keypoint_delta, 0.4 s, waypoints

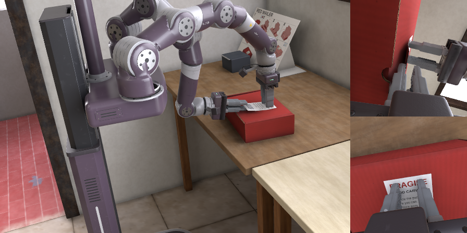R 279 662 1437, 2 100 0, 20 0 -98, 29. L 183 656 1418, 97 16 17, 16 -99 3, 12. Base. Camera 754, -5 43 90, 99 11 0

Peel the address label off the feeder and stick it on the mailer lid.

R500503500499500504501500495 L478493554504501464504501466 B500500500
